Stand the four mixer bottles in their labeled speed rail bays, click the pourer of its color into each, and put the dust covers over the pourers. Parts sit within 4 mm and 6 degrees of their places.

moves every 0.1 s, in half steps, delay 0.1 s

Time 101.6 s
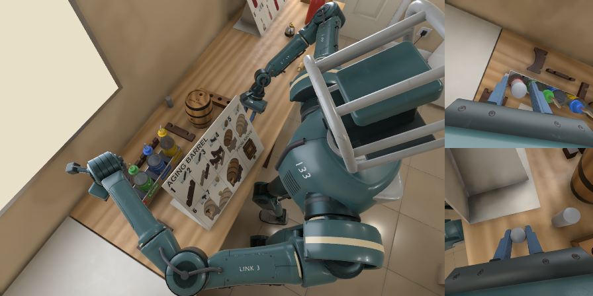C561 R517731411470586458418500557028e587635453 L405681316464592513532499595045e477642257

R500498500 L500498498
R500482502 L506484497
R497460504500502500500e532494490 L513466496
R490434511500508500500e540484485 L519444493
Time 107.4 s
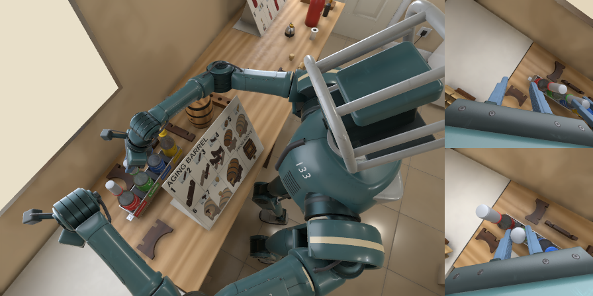C561 R415679335450585486474500597027e492646398 L405661282458591505512500599045e482634236

R500504500500500500517
hold
hold
hold
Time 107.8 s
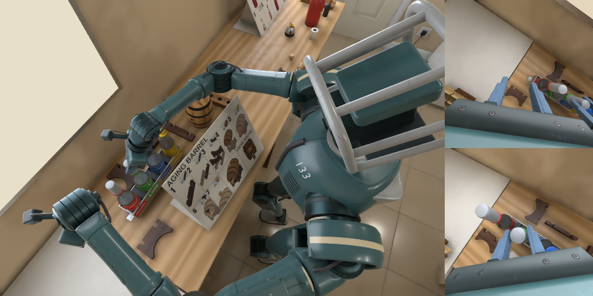C561 R415679335449585486474500597037e492646398 L404661282458591505512500599045e482634236

hold
hold
R506490501
R514474504
R523456509500502500504
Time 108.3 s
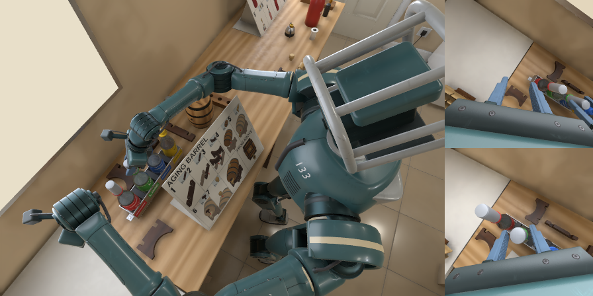C561 R416679335450585486474500597044e492646399 L404661282458591505512500599045e482634236

R532442515500504498500
R532448535500514498500
R522464562500526498500
R514484587499534496500
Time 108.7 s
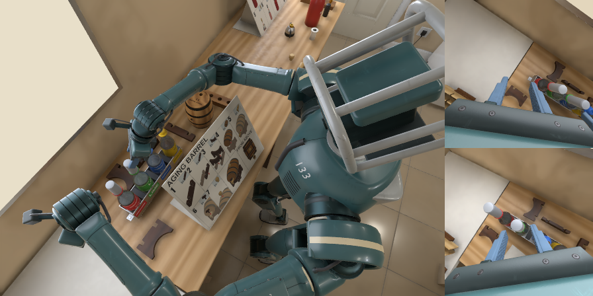C561 R422668339450586488478500598048e494641403 L404661282458591505512500599045e482634236

R512498601499536496500
R513512611499538496500
R511524613501538496500
R510534606501538496500e531508553
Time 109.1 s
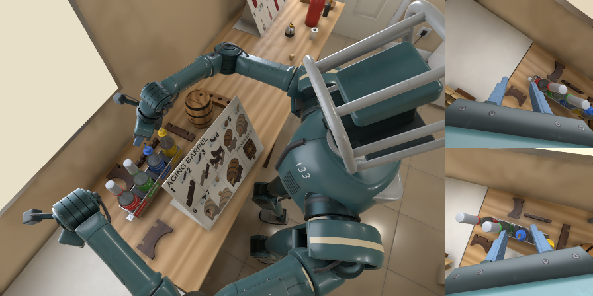C561 R425667359450587500504502600048e499640415 L404661282458591505512500599045e482634236

R506544602499538496500
R505552598499538496500
R503562593499538496500
R502564591501538496500
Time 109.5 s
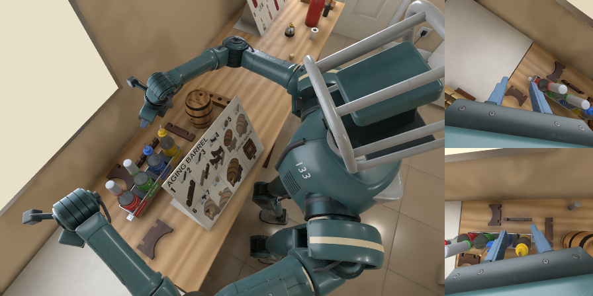C561 R426676381454588513531502595048e505644425 L404661282458591505512500599045e482634236

R502566591501536496500
R500564591500534498500
R501562593498534498500
R501560595498532498500
